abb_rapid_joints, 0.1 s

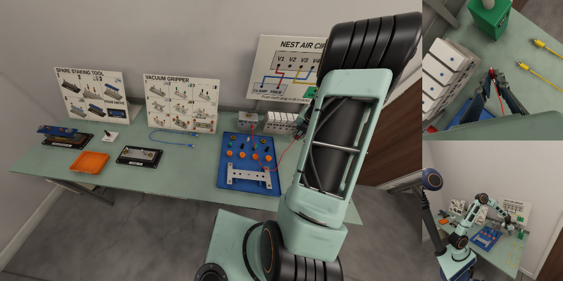R joints -7 39 -25 101 24 29 -2, 590 -142 63, 25 -12 -96, -48 -88 -1, 12. Torso joints 381. Base. Camera -8 157 650, 58 18 -79, 30 -95 0
MoveAbsJ [-6.8,38.7,-25.3,101.2,23.8,29.1,-2.1], vmax, fine, tool0;
g_MoveTo 12.5;
Set_torso [380.9];
Set_base [0.0,0.0,0.0];

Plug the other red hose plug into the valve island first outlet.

MoveAbsJ [-8.0,34.5,-28.3,99.2,20.8,35.6,-0.4], vmax, fine, tool0;
g_MoveTo 0.0;
Set_base [0.1,0.0,0.0];
